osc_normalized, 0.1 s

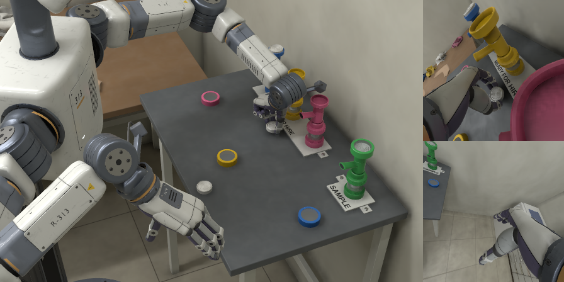R 400 -330 319, 0 0 -100, 100 0 0, 96, tips 15 -12 123, 21 106 124, 4 106 125, -13 107 122, -28 104 102. L 525 360 28, 0 0 -100, 45 -89 0, 35, tips 15 -20 125, 24 -70 126, 6 -71 125, -10 -40 66, -21 -40 59. Base. Camera 561 -1046 1186, -11 74 -66, 99 14 -1

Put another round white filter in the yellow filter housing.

[0.000, 0.000, 0.000, 0.000, 0.000, 0.000, -1.00, 0.000, 0.000, 0.000, 0.000, 0.000, 0.000, 0.000, 0.000, 0.000, 0.000, 0.000, 0.000, 0.000, 0.000, 0.000, -0.040, -0.011, 0.095, -0.001, -0.001, -0.072, 0.60, 0.001, -0.007, -0.004, 0.000, 0.000, 0.000, 0.000, 0.000, 0.000, 0.000, 0.000, 0.000, 0.000, 0.000, 0.000, 0.000, 0.000, 0.000]
